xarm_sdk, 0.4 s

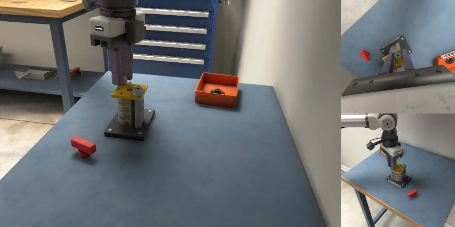R 673 -239 100, 0 1 -100, 67 74 1, 24. Camera 627 -784 322, 23 84 -49, 97 -25 3
arm.set_servo_cartesian([672.7, -239.0, 100.1, 179.6, -0.1, 138.0])
arm.set_gripper_position(184)

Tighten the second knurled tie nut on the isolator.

arm.set_servo_cartesian([671.8, -239.4, 99.9, 180.0, 0.2, 191.8])
